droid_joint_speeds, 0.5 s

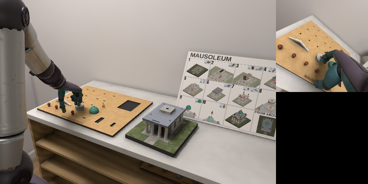R joints -5 13 34 114 -53 36 75, 463 219 54, 0 0 -100, 100 0 0, 61, tips 15 9 124, 24 85 126, 6 85 125, -10 41 66, -21 39 59. Torso joints 520. Base. Camera -121 -458 486, 79 46 -40, 50 -86 0

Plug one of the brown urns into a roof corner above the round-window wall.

[0.00, 0.01, -0.01, 0.01, -0.02, -0.01, 0.01, 0.43, 0.000, 0.014, 0.000, 0.000, -0.013, 0.001, 0.000, -0.014, 0.000, 0.000, 0.000, 0.000, 0.000, 0.000, 0.000, 0.000, 0.000, 0.000, 0.000]
